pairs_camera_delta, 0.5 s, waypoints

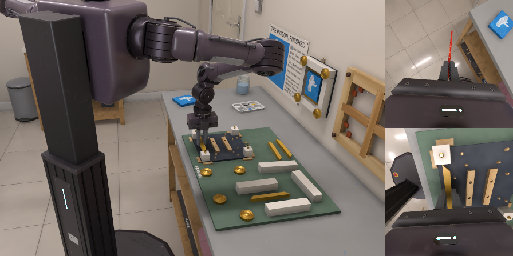R 36 56 1335, -1 88 47, 98 -9 18, 13. L -371 -266 1605, 15 62 77, 92 19 -34, 3. Base. Camera 725, 1 -88 -47

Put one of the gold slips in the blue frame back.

R: position x=+18 y=+0 z=+5 rotation rx=-0.2 ry=+0.4 rz=-0.2 grip=-13 | L: position x=+0 y=+0 z=-1 grip=-3 | base forward=+0 left=+0 turn_left=+0.0
